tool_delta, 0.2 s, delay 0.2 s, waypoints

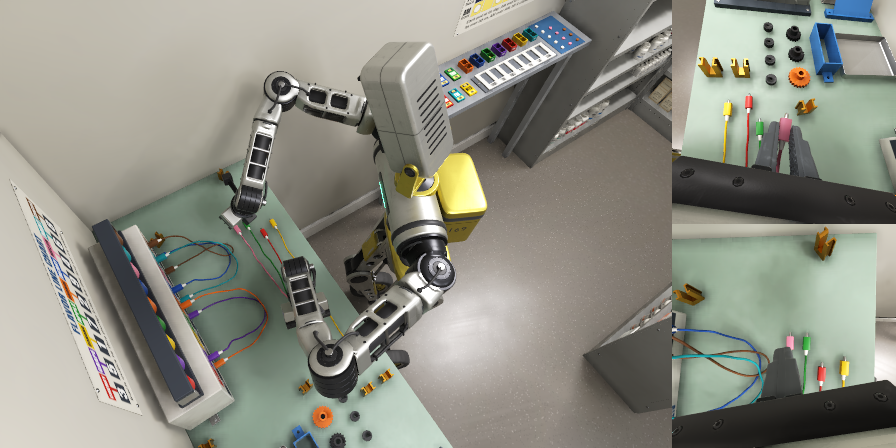R -238 1155 653, -32 91 27, 65 1 76, 0. L -2 1155 291, 21 77 -61, -94 0 -33, 14. Base. Camera 1277, 4 88 48, 100 -5 0

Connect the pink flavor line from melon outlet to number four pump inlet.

R485500525494500512519 L500500500501500499486 B500500500
